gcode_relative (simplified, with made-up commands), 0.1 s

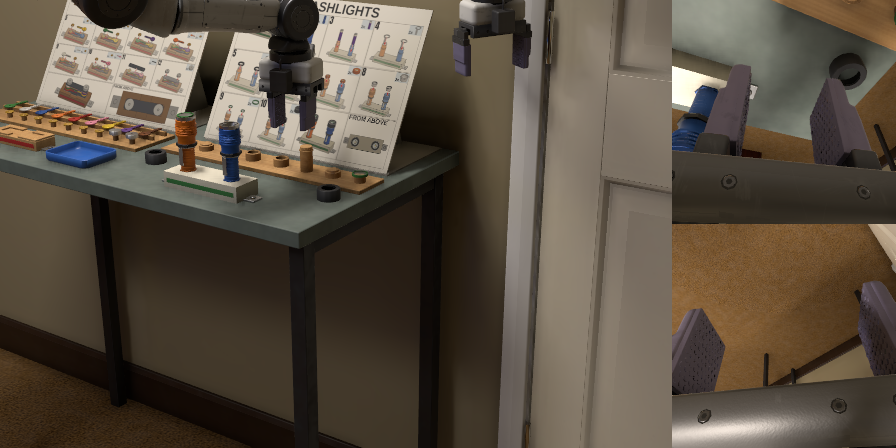R 104 -251 207, 0 -3 -100, 4 -100 3, 94. L 204 62 116, -1 0 -100, -68 -73 0, 43. Base. Camera -1505 541 609, 89 -29 -36, -31 -95 -1

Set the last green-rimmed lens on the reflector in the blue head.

T2 G91 G1 X-8.8 Y-21.6 Z-11.4
